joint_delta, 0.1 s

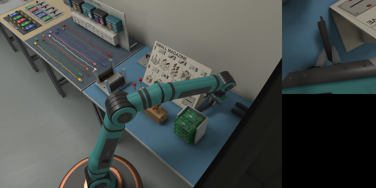R joints 31 19 84 10 79 -12, 747 -363 66, 6 16 -99, 34 92 17, 17. Base. Camera -100 -608 1142, 47 45 -76, 62 -78 -8

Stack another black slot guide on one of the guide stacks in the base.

R499496425491579506483 B500500500
